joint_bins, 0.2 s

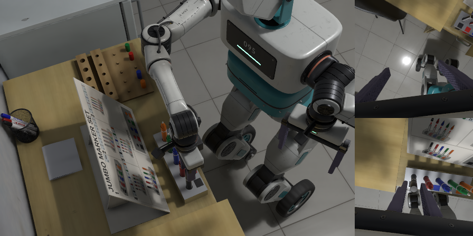R joints 97 -9 -90 62 -83 93 -95, 467 103 145, 0 0 -100, -24 -97 0, 34. L joints 159 78 -114 128 -51 115 -105, 249 330 306, 0 0 -100, 33 -94 0, 128. Torso joints 277. Base. Camera 820 625 1398, -30 -46 -84, -79 61 -6

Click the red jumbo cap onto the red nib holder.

134 128 132 127 132 134 127 67 128 128 128 128 128 128 128 255 128 128 128 128
